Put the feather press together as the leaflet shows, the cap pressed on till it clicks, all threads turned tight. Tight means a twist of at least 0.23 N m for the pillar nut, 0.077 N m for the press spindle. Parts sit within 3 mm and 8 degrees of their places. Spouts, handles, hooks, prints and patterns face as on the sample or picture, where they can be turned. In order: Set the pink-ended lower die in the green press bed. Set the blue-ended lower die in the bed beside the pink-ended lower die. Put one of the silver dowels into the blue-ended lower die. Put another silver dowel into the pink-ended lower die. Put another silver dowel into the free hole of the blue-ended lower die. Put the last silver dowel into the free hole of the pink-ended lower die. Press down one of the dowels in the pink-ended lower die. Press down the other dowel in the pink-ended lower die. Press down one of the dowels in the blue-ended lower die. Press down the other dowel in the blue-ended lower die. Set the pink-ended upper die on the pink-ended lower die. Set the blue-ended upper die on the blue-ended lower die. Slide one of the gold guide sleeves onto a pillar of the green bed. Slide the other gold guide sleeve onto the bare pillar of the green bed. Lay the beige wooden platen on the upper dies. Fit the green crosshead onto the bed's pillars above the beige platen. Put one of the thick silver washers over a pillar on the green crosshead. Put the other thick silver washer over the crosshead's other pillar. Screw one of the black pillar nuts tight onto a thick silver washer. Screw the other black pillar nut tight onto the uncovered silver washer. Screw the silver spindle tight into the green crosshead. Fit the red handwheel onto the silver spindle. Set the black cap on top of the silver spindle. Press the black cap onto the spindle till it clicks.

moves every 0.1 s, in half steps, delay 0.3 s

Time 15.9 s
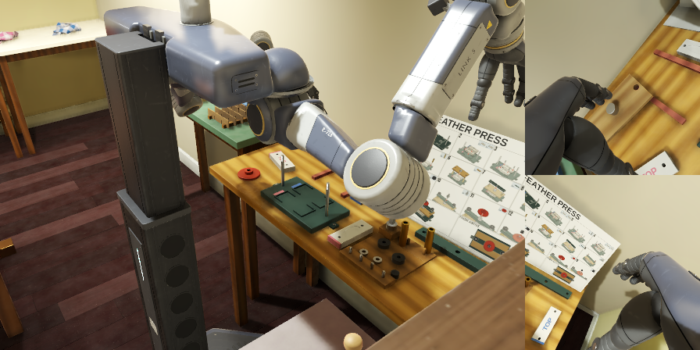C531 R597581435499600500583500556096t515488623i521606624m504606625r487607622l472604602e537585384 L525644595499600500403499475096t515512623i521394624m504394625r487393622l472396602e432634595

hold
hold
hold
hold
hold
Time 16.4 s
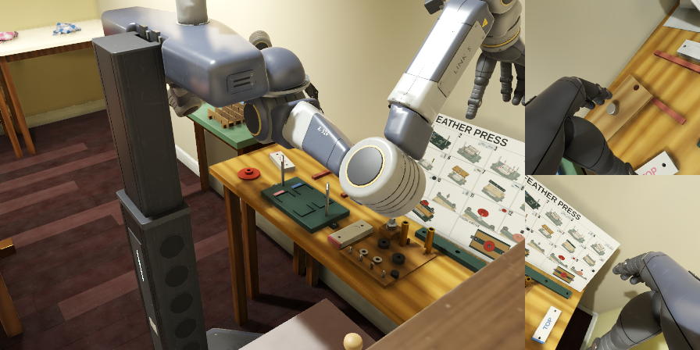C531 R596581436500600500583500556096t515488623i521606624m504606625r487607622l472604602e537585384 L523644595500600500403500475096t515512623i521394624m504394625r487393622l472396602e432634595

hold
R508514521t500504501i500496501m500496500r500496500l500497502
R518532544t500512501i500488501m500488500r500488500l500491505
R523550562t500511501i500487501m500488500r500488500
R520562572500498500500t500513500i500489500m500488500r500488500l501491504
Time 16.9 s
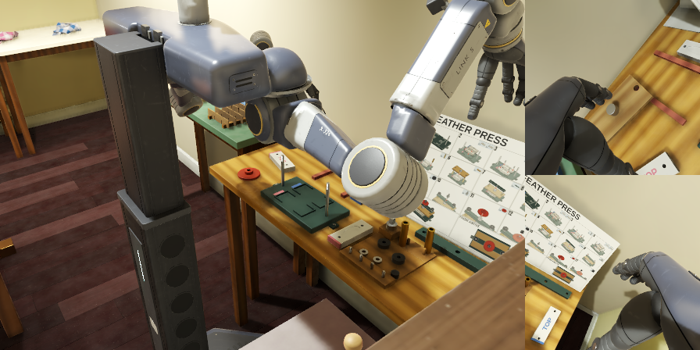C531 R596581436500600500583500556096t515488623i521605624m504606625r487607622l472604602e538586384 L523644595500600500403500475096t515512623i521394624m504394625r487393622l472396602e432634595

R513570575500496500500t500508500r500494500l501492503e526532518
R505572575500496498500t500511501i500495500m500497500r500494500e522532518
R498574570500494498500t500504500i500498500m500497500r500497500l500499500e519536518
R494578570500490500500t500502500i500496500m500495500r500496500l500497500
R490580567502486500500i500499500m500499500r500497500
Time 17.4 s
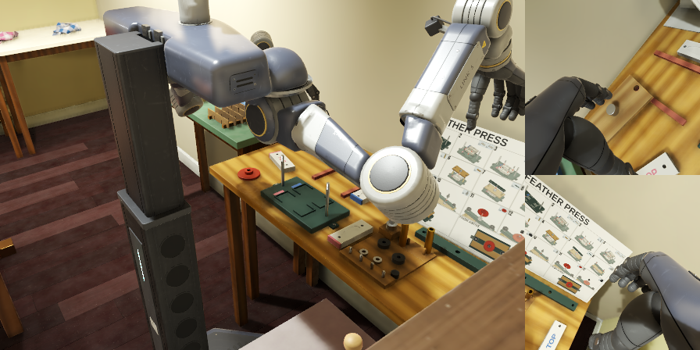C531 R602597454499600499581501558070t515505624i521589626m504590625r488591622l473591609e545593389 L524644596500600500403500475096t515512623i521394624m504394625r487393622l472396602e432634595

R484582565502484498500t501518498i500490499m500495499
R478582562500482498500t500500499i500499500m500498500e506548519
R475582560500478500500t500510499i500494500m500495500e504544518
R471582556500472500500t499491500i500504500m500500501e500550520
R465582553500468498500m500501500e496552520
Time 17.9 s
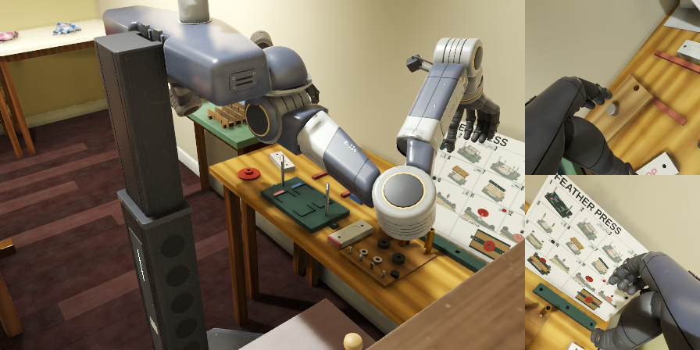C531 R600619473500600500574500567052t516517624i521582625m504585625r488586622l473587609e549606395 L524644596500600500403500475096t515512623i521394624m504394625r487393622l472396602e432634595

R461582551500464498500e492552519
R458584546502462500500e488548519
R454584544502458500500
R448582540500452500500
R444580537500448500500
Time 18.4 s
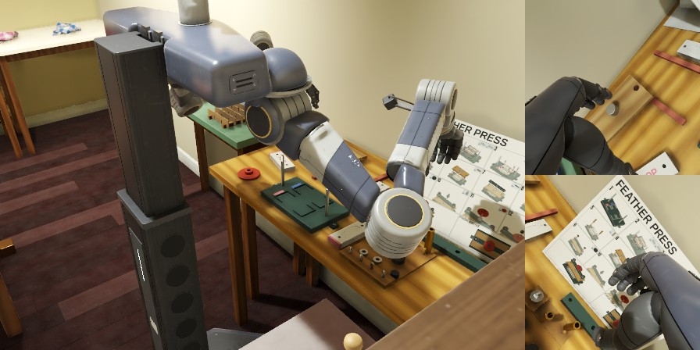C531 R592642488500600499551500586060t515510624i521585625m504585625r488586622l473587609e547620400 L523644596500600500403500475096t515512623i521394624m504394625r487393622l472396602e432634595

R441580533500446500500
R435580528500444500500e494526518
R432578524502442500500e496520518
R428574518502440500500
R427570512500440500500
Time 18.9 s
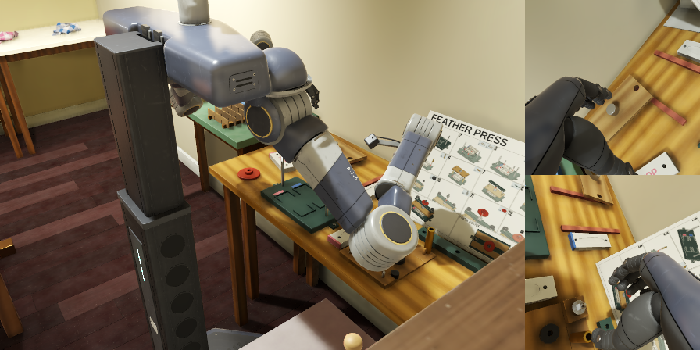C531 R577665499500600500506500600061t515509624i521585625m504585625r488586622l473587609e545630405 L523644596500600500403500475096t515512623i521394624m504394625r487393622l472396602e432634595

R429562504500444498500
R436552500500452498500
R454538498500468500500
R474528496500482502500
R490516497
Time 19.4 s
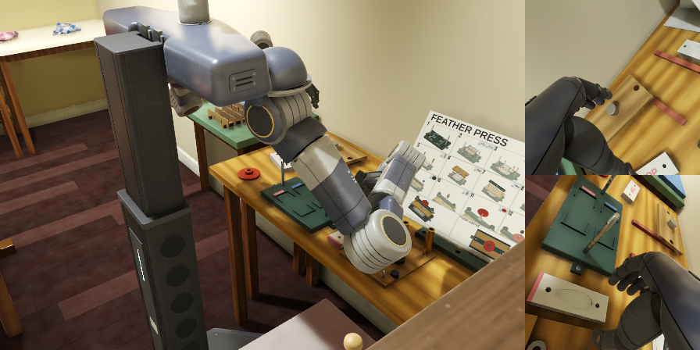C531 R558685502500600500454500589061t515509624i521585625m504585625r488586622l473587609e544634410 L523644596500600500403500475096t515512623i521394624m504394625r487393622l472396602e432634595

hold
hold
hold
hold
hold
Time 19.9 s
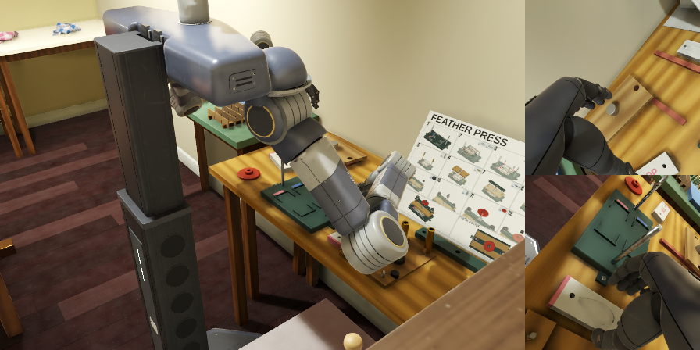C531 R553690502500600500444500583061t515509624i521585625m504585625r488586622l473587609e544636411 L523644596500600500403500475096t515512623i521394624m504394625r487393622l472396602e432634595

R498496498
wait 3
R498514498t500506500i500494500m500495500r500495500l500494500
R498530500
R498532500t500506500m500495500r500495500l500494500
R498528498t500504500i500495500m500495500r500495500l500494500e498504502
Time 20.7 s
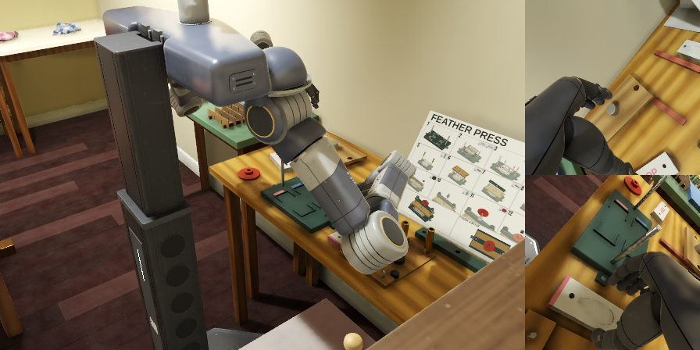C531 R553690502500600500444500583061t515509624i521585625m504585625r488585622l473587609e543636411 L523644596500600500403500475096t515512623i521394624m504394625r487393622l472396602e432634595

R500522498502500498500t500504500i500495500m500495500r500495500l500494500
R500514500i500495500m500495500r500495500l500494500
R498506500t500499500i500501500m500495500r500495500l500495500
Rt501503500i500499500m500499500r500495500l500498500
Rt501512499i500495500m500499500
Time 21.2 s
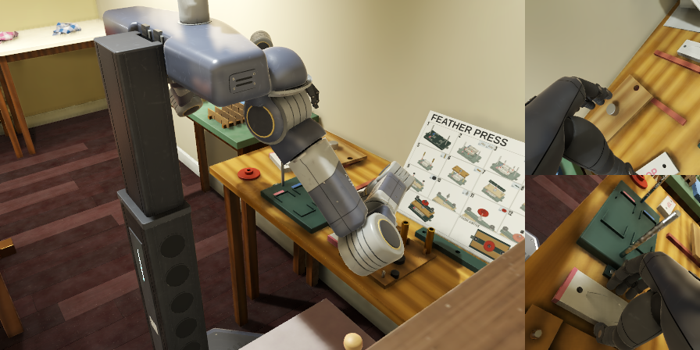C531 R553697502500600501444500583045t515517624i521576625m504577625r488577622l473576609e542638412 L523644596500600500403500475096t515512623i521394624m504394625r487393622l472396602e432634595

R500502498t502521496i500490498m500498499r500498499
Rt501522495i500490498m500496498r500497499
R498502498t501522496i500488498m500493499l500499500
Rt500521496m500493499r500497500
hold
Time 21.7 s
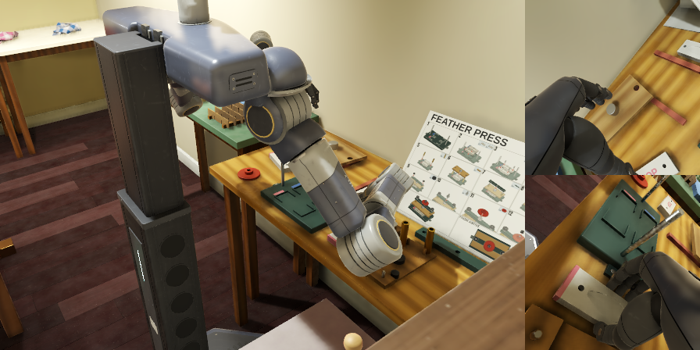C531 R553698502500600501444499583042t516518624i521575625m504575625r487574622l473573609e542638412 L523644596500600500403500475096t515512623i521394624m504394625r487393622l472396602e432634595

R500500500l500499500
R505486509498506500500
R514472521498514500500
R524460546500526500500
R532454571502540500500
R525448585502548500500
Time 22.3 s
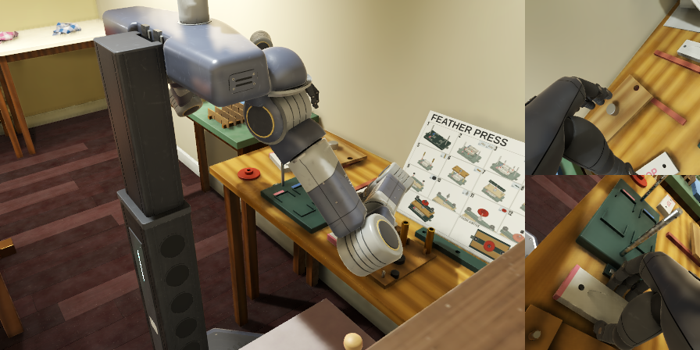C531 R554696504500600500446500584042t516518624i521575625m504575625r487574622l472571609e543637413 L523644596500600500403500475096t515512623i521394624m504394625r487393622l472396602e432634595

R510444589500554500500
R488442587500558498500
R465442581500558498500
R440450569500560498500
R419462555502562498500t499521495r501496499
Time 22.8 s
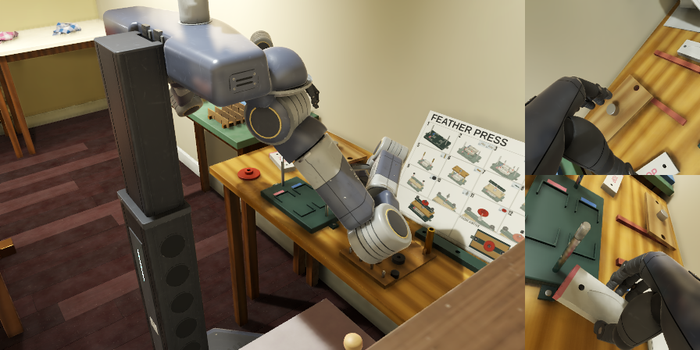C531 R560685522500600500480500598042t516518624i521575625m504575625r487574622l472571609e549638422 L523644596500600500403500475096t515512623i521394624m504394625r487393622l472396602e432634595

R404482536502562498500
R396504519502560500500e446550567
R397524503500558500500e435548554
R404538491500556498500e424542541
R417548485500548498500e426534523
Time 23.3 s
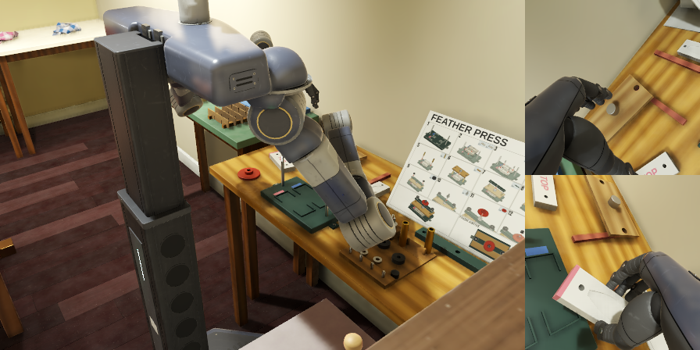C531 R540674539500600500540500592042t515518624i521575625m504575625r488574622l472571609e542650444 L523644596500600500403500475096t515512623i521394624m504394625r487393622l472396602e432634595

R435552484502540498500e437526510
R461548486500528500500e458516502
R481536492500516500500
R494520495
hold
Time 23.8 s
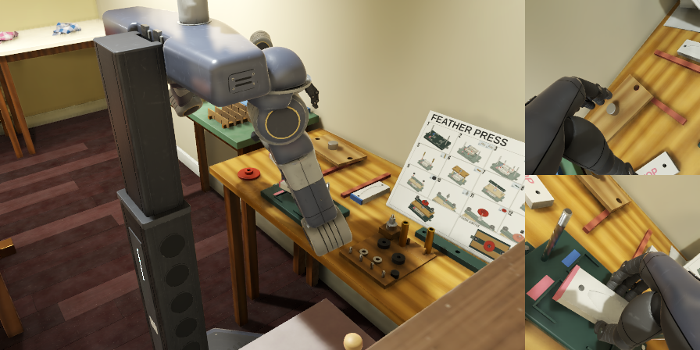C531 R518686537501600500576499565042t515518624i521575625m504575625r488574622l472571609e525659450 L523644596500600500403500475096t515512623i521394624m504394625r487393622l472396602e432634595

R500500498500500500500
R498498498
hold
hold
hold
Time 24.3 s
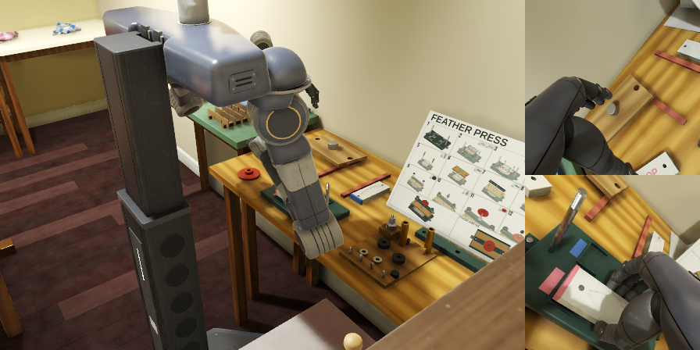C531 R517690537501600500579499561042t515518624i521575625m504575625r488574622l472571609e523659450 L523644596500600500403500475096t515512623i521394624m504394625r487393622l472396602e433634595

hold
R502498496
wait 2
R498500498
hold
Re520494506
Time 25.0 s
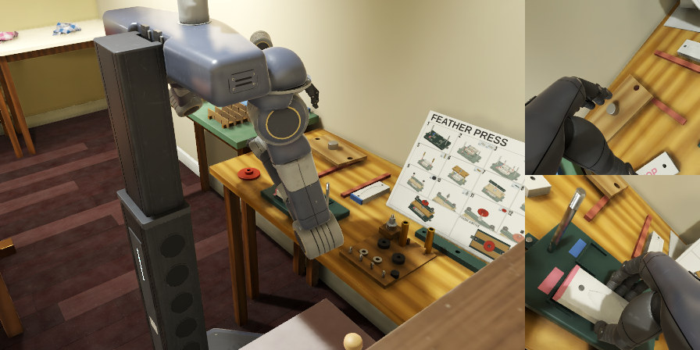C531 R517690537501600500579499561042t515518624i521575625m504575625r488574622l472571609e523659449 L523644596500600500403500475096t515512623i521394624m504394625r487393622l472396602e432634595

Re551482519
Re570472528
Re571466532
Re567462536
Re565458538
Re561454542
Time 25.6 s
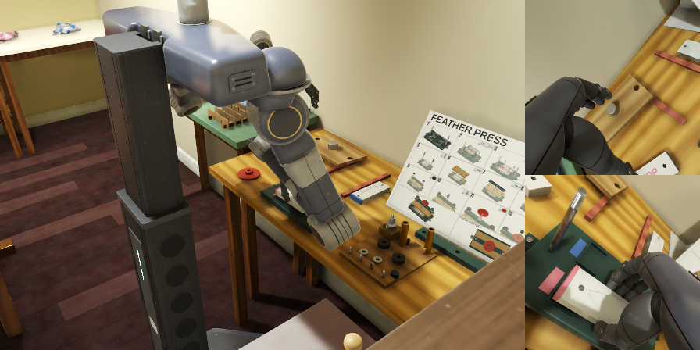C531 R517690537501600500579499561042t515518624i521575625m504575625r488574622l472571609e532656453 L523644596500600500403500475096t515512623i521394624m504394625r487393622l472396602e432634595

Re554450543
Re550448545
Re546444546
Re538446546
hold
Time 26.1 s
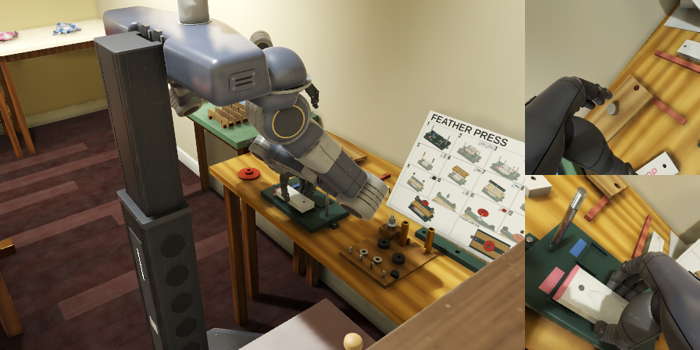C531 R517690537501600500579499561042t515518624i521575625m504575625r488574622l472571609e552641466 L523644596500600500403500475096t515512623i521394624m504394625r487393622l472396602e432634595

Re507488511
hold
hold
R500498498500500498500
R498498496501504490500
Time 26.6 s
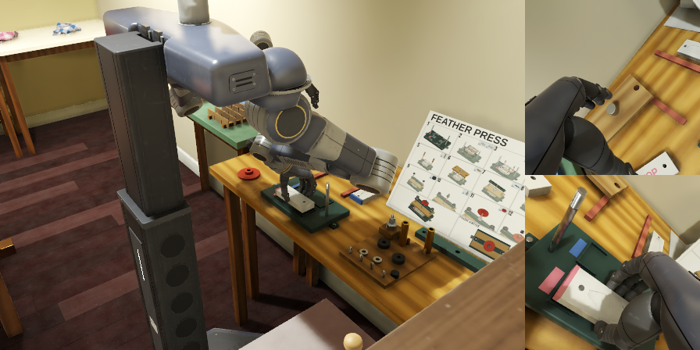C531 R517690537501600500579499561042t515518624i521575625m504575625r488574622l472571609e557634472 L523644596500600500403500475096t515512623i521394624m504394625r487393622l472396602e432634595

R496500496502506482500
R496504496503504486500
R498506498503500494500
R494506497
R490504497
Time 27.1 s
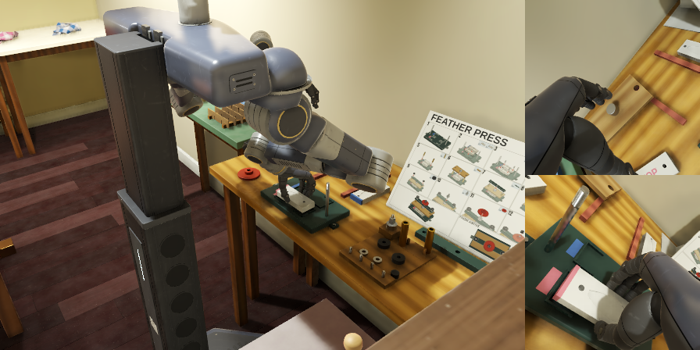C531 R517690536510600501580492559042t515518624i521575625m504575625r488574622l472571609e554635476 L523644596500600500403500475096t515512623i521394624m504394625r487393622l472396602e432634595

R492504497504502502500
R498504496506502505500
R500504496501500506500
R500504498497500508500
R502502500495500510500
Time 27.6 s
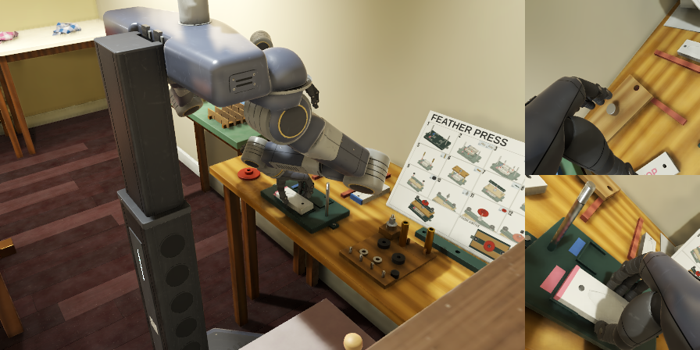C531 R516692536509600503581491558042t515519624i521575625m504575625r488575622l472571609e554636475 L523644596500600500403500475096t515512623i521394624m504394625r487393622l472396602e432634595

R504502500493500509500
R502502498495500506500
hold
hold
hold
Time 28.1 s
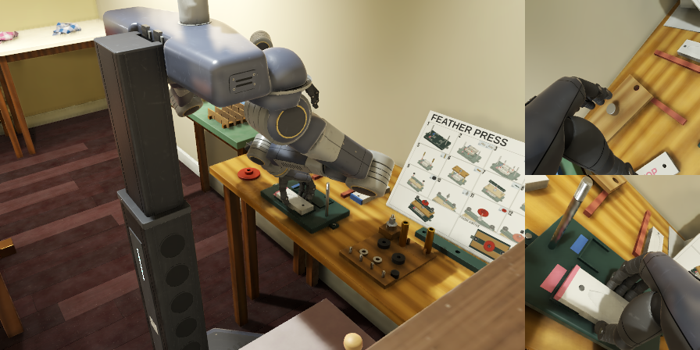C531 R516693536502600499581499559042t515519624i521575625m504575626r488575622l472571609e555636473 L523644596500600500403500475096t515512623i521394624m504394625r487393622l472396602e432634595

Re488520479
Ri499487497m501493498r500497499e472544457
Re460554450
Re452552452
Re446550451
Re442546455
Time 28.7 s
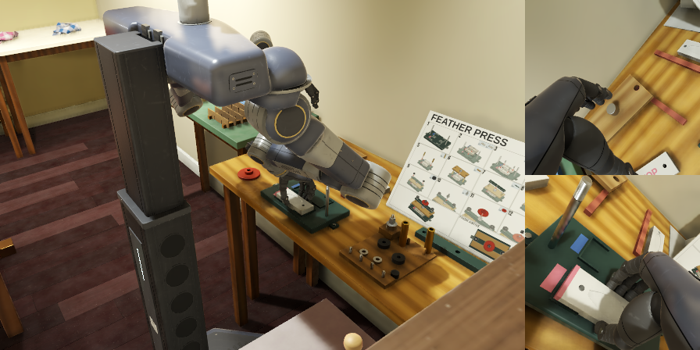C531 R516693536502600499581499558042t514518624i521575625m504575625r488575621l472571609e549643466 L523644596500600500403500475096t515512623i521394624m504394625r487393622l472396602e432634595

Re437542458
Re433538460
Re429534464
Re425530467
Re420524471
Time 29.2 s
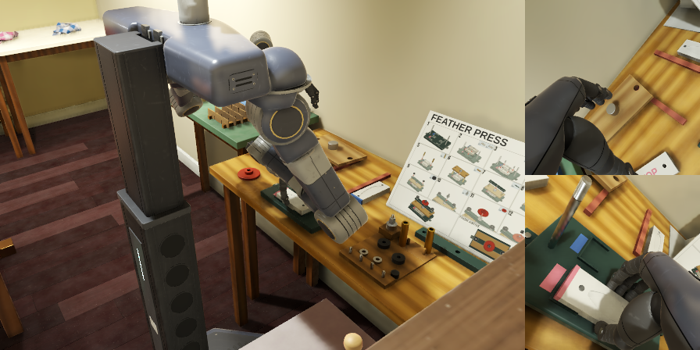C531 R516693536502600499581499558042t514518624i521575625m505575625r488575621l472571609e533656454 L523644596500600500403500475096t515512623i521394624m504394625r487393622l472396602e432634595

Re418518475
Re416514478
Rt500512498i500493499m500496499r500499500e435508486
Rt500501500i500499500m500499500r500499500
Rt500499500i500501500m500501500r500501500l500502500e506500501
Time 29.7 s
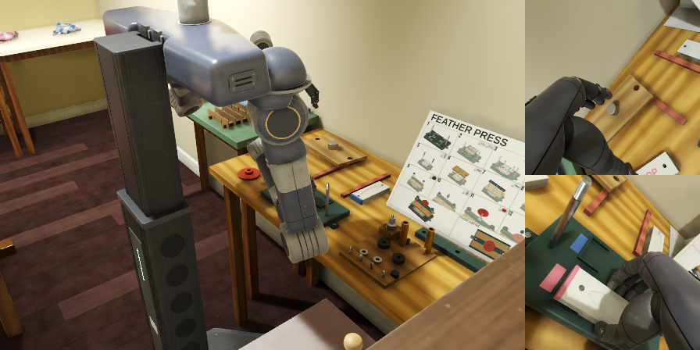C531 R517693536502600499581499558042t514518624i521575625m505575625r488575621l472571609e515661448 L523644596500600500403500475096t515512623i521394624m504394625r487393622l472396602e432634595

Rt500497500i500502500m500503500r500503500l500503500
Rt500497500i500504500m500504500r500504500l500505500
Rt500493500i500507500m500507500r500507500l500510500
Rt500493500i500507500m500507500r500508500l501510500
hold
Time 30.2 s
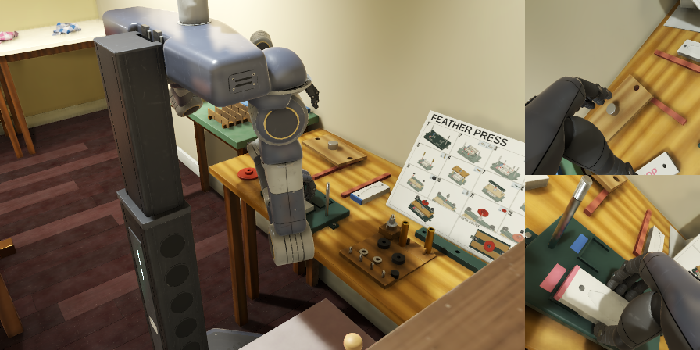C531 R516693536502600499581499558048t515515624i521578625m504578625r488577622l472574609e508662446 L523644596500600500403500475096t515512623i521394624m504394625r487393622l472396602e433634595

hold
Rl500502500
Rt501500500l499502500
R500498498l499502500
R500488498l500502500
R500472498500498500500l500501500
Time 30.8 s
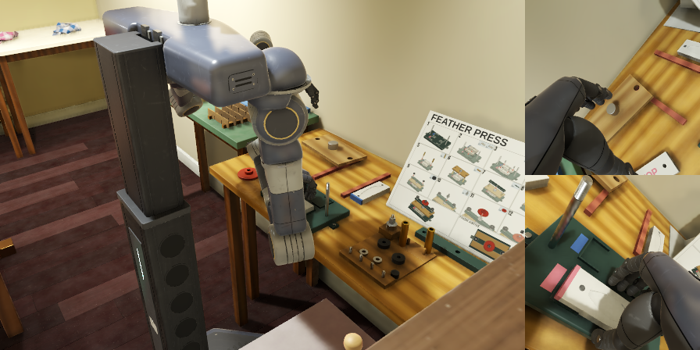C531 R516693536502600499581499558061t514508624i521584625m504585625r488585622l473585609e508662446 L523644596500600500403500475096t515512623i521394624m504394625r487393622l472396602e433634595

R518464506500486502500
R547470516500468502500
R576482527500450500500
R590492530502436500500
R596498531502428502500
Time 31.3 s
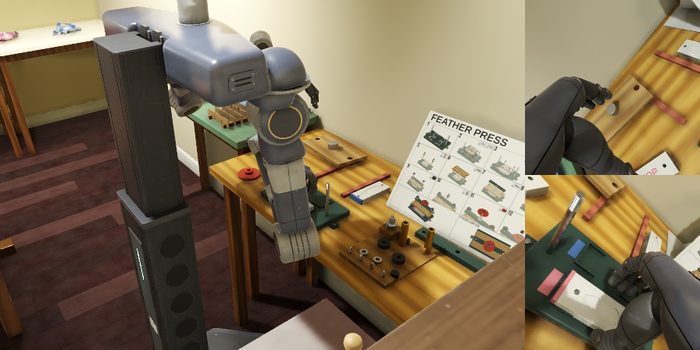C531 R519687538501600499576500564061t515509624i521584625m504585625r488585622l473587609e513661447 L523644596500600500403500475096t515512623i521394624m504394625r487393622l472396602e433634595

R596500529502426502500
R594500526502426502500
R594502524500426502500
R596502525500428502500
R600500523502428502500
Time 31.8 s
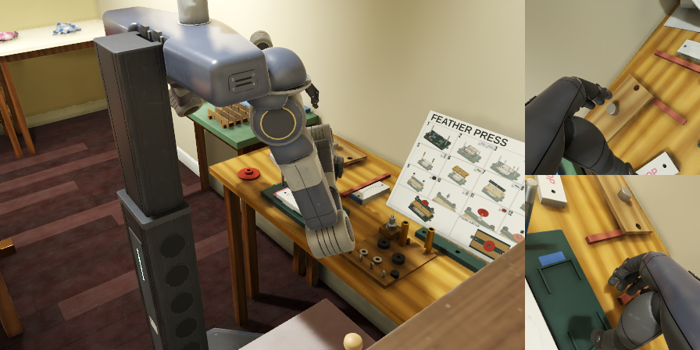C531 R544686546501600499524501597061t515509624i521584625m504585625r488585622l472587609e540652446 L523644596500600500403500475096t515512623i521394624m504394625r487393622l472396602e432634595

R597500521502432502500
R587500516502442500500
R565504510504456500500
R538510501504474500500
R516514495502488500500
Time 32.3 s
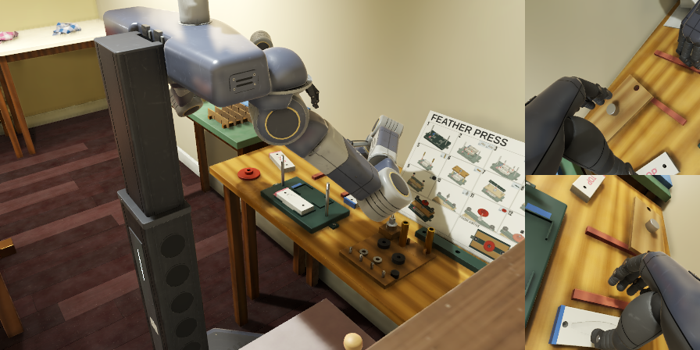C531 R570687552500600498459501591061t515509624i521584625m504585625r488585622l472587609e561633459 L523644596500600500403500475096t515512623i521394624m504394625r487393622l472396602e432634595

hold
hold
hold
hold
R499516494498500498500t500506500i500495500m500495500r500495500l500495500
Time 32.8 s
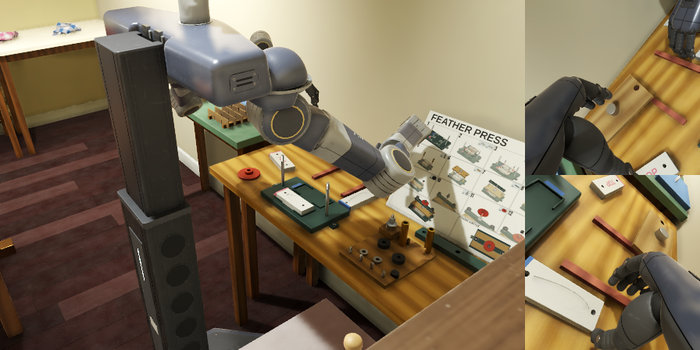C531 R578689553499600500444499583061t515509624i521584625m504585625r488585622l472587609e562630465 L523644596500600500403500475096t515512623i521394624m504394625r487393622l472396602e432634595

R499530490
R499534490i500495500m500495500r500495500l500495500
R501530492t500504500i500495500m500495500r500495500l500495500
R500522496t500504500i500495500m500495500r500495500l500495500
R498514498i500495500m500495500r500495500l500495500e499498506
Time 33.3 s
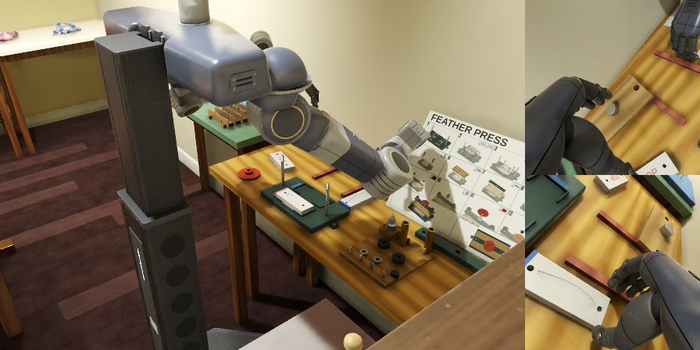C531 R578694552500600499444501583052t515513624i521580625m504581625r488581622l473582609e561631465 L523644596500600500403500475096t515512623i521394624m504394625r487393622l472396602e432634595

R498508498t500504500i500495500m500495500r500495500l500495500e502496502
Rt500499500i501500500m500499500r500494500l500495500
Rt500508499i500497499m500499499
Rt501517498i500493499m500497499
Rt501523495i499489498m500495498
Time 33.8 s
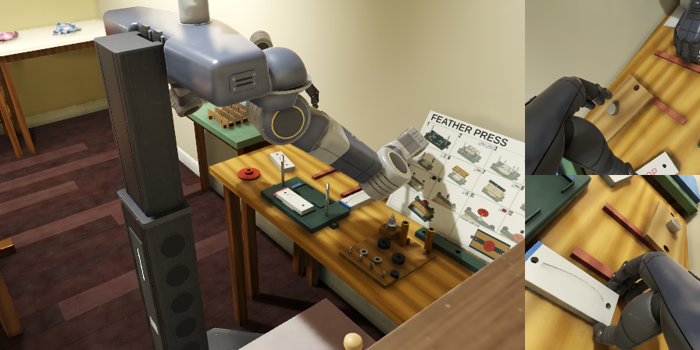C531 R578698552500600500444500583044t515515624i521575626m504575626r488573622l472574609e560632466 L523644596500600500403500475096t515512623i521394624m504394625r487393622l472396602e432634595

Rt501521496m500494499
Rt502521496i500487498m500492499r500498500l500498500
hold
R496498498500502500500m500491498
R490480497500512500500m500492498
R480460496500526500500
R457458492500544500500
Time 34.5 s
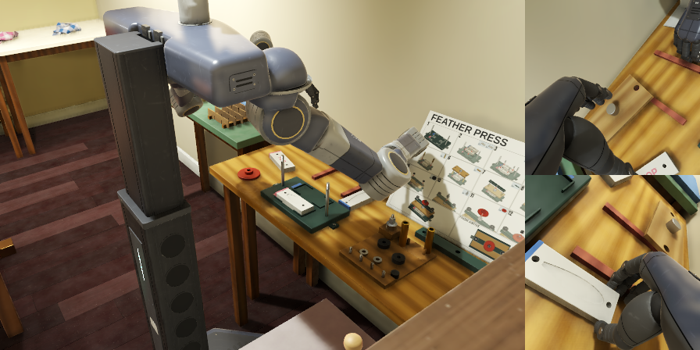C531 R578698552500600500444500583042t515519624i521575625m504575626r488568622l472570609e560633465 L523644596500600500403500475096t515512623i521394624m504394625r487393622l472396602e432634595

R433466488500558500500e466546435
R417478487498566502500e445560445
R405488484498572504500t511520496
R399496483498574504500
R387504482495572508500t517516498r503494499
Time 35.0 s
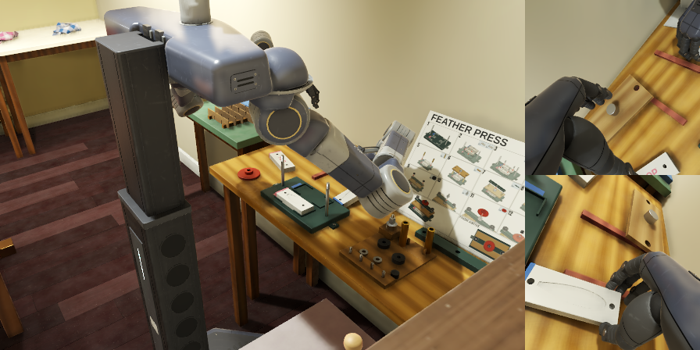C531 R570689551502600500479500598041t502521623i521574626m504580626r488568622l472570609e554641450 L524644596499600500403499475096t515512623i521394624m504394625r487393622l472396602e432634595

R379514479495572510500r505495498
R384516478495570510500i499498499m500478496r511501500l500499500
R384524478493568511500t502503500i500497500m499480497r514494503l500497500
R413528480491546511500t501498501i500499500m499488498r515482509l500495500
R449528485t500494503i500501502m499497501r512471517l500495500
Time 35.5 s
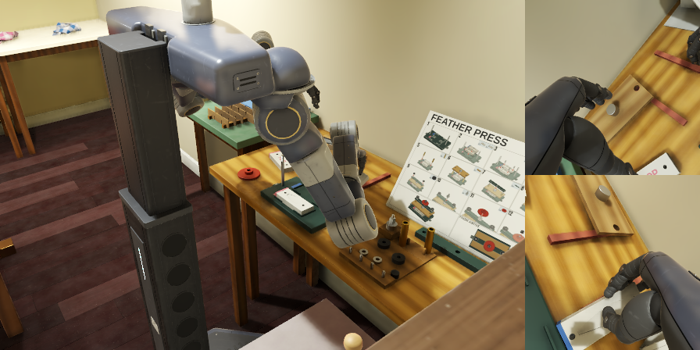C531 R551684550504600504547495588018t515539620i521562623m506582627r472613616l472570609e533656449 L524644596500600500403500475096t515512623i521394624m504394625r487393622l472396602e432634595

R471530487489502511500t499491503i500502501l500496500
Rt499494502m500499501l500497500
Rt500498501l500498500
hold
R498498498500500500500i500499500
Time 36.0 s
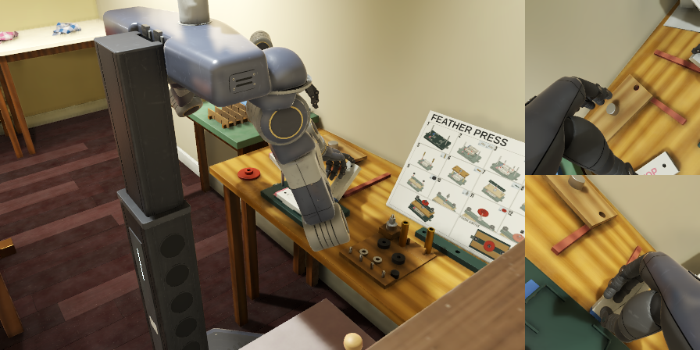C531 R541683549505600504570494572015t515533622i521562624m504565625r481644597l472564609e528658453 L523644596500600500403500475096t515512623i521394624m504394625r487393622l472396602e432634595

Rl500499500
Rm500499500
R487518491t500501500
hold
hold
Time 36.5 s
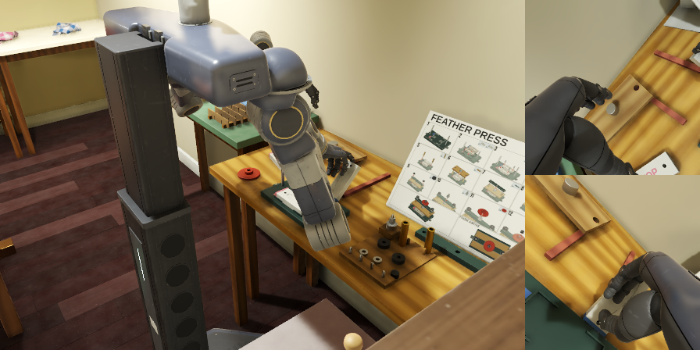C531 R542681550508599506570490571015t516533623i521562624m504564625r484634607l472562609e528658453 L523644596500600500403500475096t515512623i521394624m504394625r487393622l472396602e432634595

Ri500499500l500499500
hold
Rm500499499
Rt500501499
Rt500501500m500499500
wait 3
Ri500499500l500499500
hold
hold
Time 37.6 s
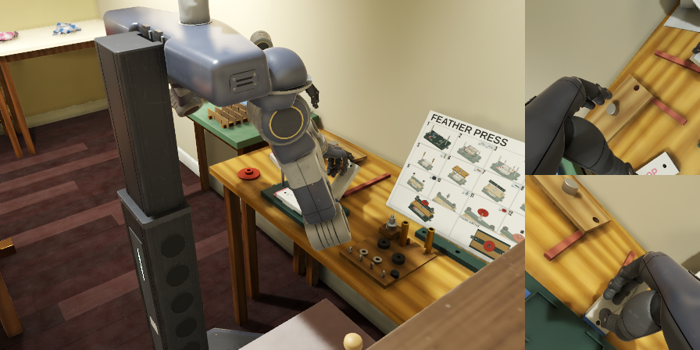C531 R543681550508599506570490571011t516535623i521560624m504562625r484634607l472560609e529658453 L523644596500600500403500475096t515512623i521394624m504394625r487393622l472396602e432634595

Rt500501500
hold
Rm500499500
hold
hold
Ri500499500
hold
Rl501499500
hold
Rt500501500
hold
Rm500499500
hold
Ri500499500l500499500
hold
hold
Rt500501500m500499500
hold
hold
Ri500499500
Rl500499500
hold
Rt500501500m500499500
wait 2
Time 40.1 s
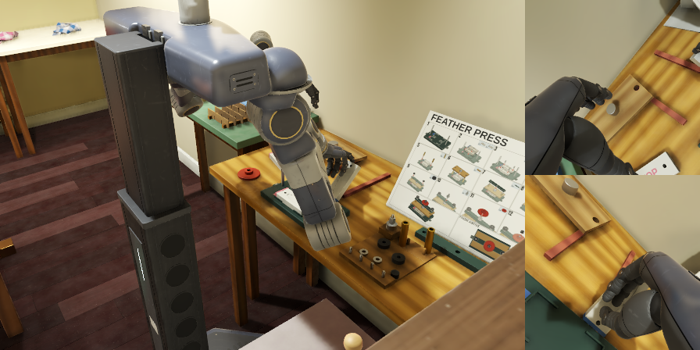C531 R542681550508599506570490571005t516538623i521557624m504558625r484634607l473557609e529658453 L523644596500600500403500475096t515512623i521394624m504394625r487393622l472396602e432634595

Ri500499500
Rl500499500
hold
Rt500501499m500499500
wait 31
R487520493
R489520493493500509500
R490520495491500513500
R494522497489500515500
R496524498486498517500
R496526498486498519500
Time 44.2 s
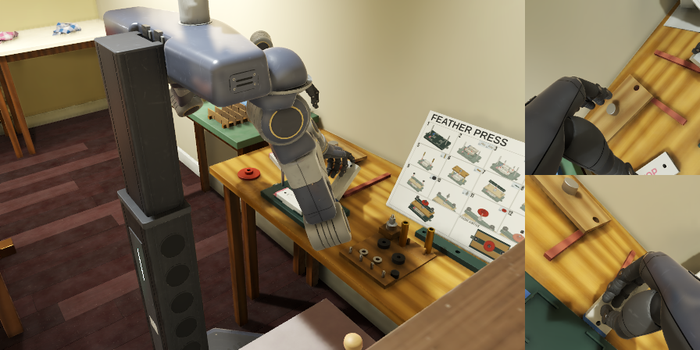C531 R543681550508600506570490571003t516539622i521556624m504557625r484634607l473556609e529657453 L523644596500600500403500475096t515512623i521394624m504394625r487393622l472396602e432634595

R498526498486500519500
R498526500486500519500
R496526500484500521500
R496526498484500521500
R494526497486498519500
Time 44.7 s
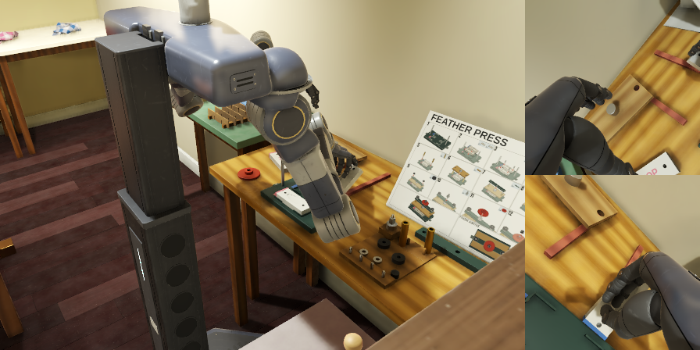C531 R546684552497600499570503571003t516539622i521556624m504557625r484634607l473556609e536654458 L524644596500600500403500475096t515512623i521394624m504394625r487393622l472396602e432634595

R492526495486498519500
R492524495488500517500 L498498496
R490522495488500517500
R489520493489500515500
R487518493491500513500
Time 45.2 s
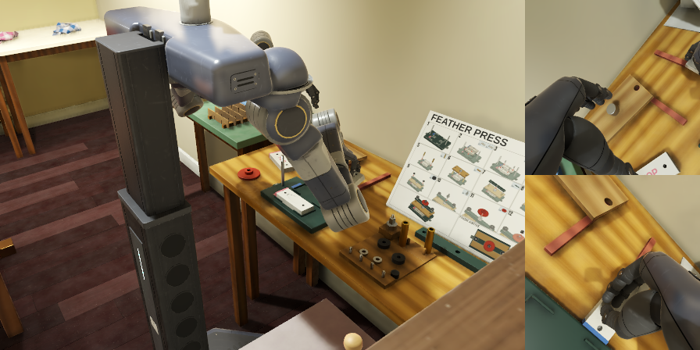C531 R548687554485598490569517571003t516539622i521556624m504557625r484634607l473556609e540651463 L524644596500600500403500475096t515512623i521394624m504394625r487393622l472396602e432634595

R487516491493500511500
R485514491493500509500
hold
hold
R483510488
